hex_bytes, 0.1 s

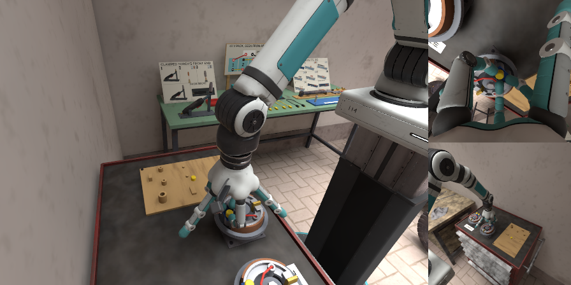R 55 405 351, 1 100 0, -25 0 97, 22, tips 0 -19 132, 110 -35 132, 11 15 133, -12 16 133, -112 -36 130. Base. Camera 476, 3 52 85, 100 -5 0

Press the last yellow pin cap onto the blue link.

7FF7FD7D3800800800DBC800800800800800800800800800800800800800800800800800800
